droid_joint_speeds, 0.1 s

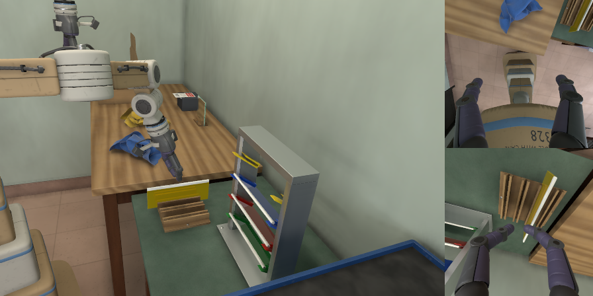R joints 100 37 -108 84 -72 -10 50, 514 -350 103, 29 -13 -95, 7 99 -11, 16, tips 0 -16 146, 0 16 147. L joints 154 -15 -126 77 -43 69 -77, 347 1 354, 0 0 -100, 0 -100 0, 126, tips 0 75 146, 0 -74 147. Torso joints 491. Base. Camera 142 -1013 574, 56 70 -44, 80 -60 8

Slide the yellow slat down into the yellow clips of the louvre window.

[-0.15, -0.24, 0.11, -0.32, -0.04, 0.22, 0.44, 0.88, 0.000, 0.000, 0.000, 0.000, 0.000, 0.000, 0.00, 0.00, 0.00, 0.00, 0.00, 0.00, 0.00, 0.00, 0.000, 0.000, 0.000, 0.000, 0.000, 0.000, 0.000, 0.000, 0.000, 0.00]
